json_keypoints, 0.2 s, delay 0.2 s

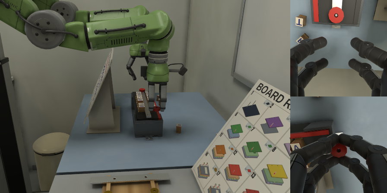R 496 -158 121, 1 0 -100, -10 -99 0, 0, tips 19 -5 147, 18 6 147, -18 6 146, -18 -6 146. L 469 166 131, -1 0 -100, -100 -4 1, 33, tips 19 24 146, 18 -25 147, -18 -24 146, -18 24 147. Base. Camera 374 -883 434, 11 93 -36, 99 -11 2
{"right": {"points": [495.5, -157.8, 240.7, 497.1, -148.3, 120.6, 495.1, -168.2, 120.7], "thumb": [18.5, -5.3, 146.7], "index": [18.4, 6.3, 146.7], "middle": [-18.4, 5.9, 146.2], "ring": [-18.4, -5.8, 146.2]}, "left": {"points": [469.8, 165.4, 251.5, 442.3, 164.7, 131.7, 495.4, 166.6, 131.3], "thumb": [18.7, 24.4, 146.3], "index": [18.4, -24.9, 146.5], "middle": [-18.4, -24.2, 146.4], "ring": [-18.4, 24.2, 146.5]}, "base": [0.0, 0.0, 0.000]}

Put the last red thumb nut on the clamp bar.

{"right": {"points": [475.0, -125.4, 230.8, 470.7, -117.1, 110.7, 480.2, -134.7, 110.9], "thumb": [18.4, 1.7, 143.9], "index": [18.4, -4.5, 142.1], "middle": [-18.4, -3.9, 141.9], "ring": [-18.4, 3.9, 141.9]}, "left": {"points": [469.9, 165.4, 251.4, 442.4, 164.8, 131.6, 495.6, 166.7, 131.2], "thumb": [18.7, 24.4, 146.1], "index": [18.4, -25.5, 146.4], "middle": [-18.4, -24.3, 146.4]}}
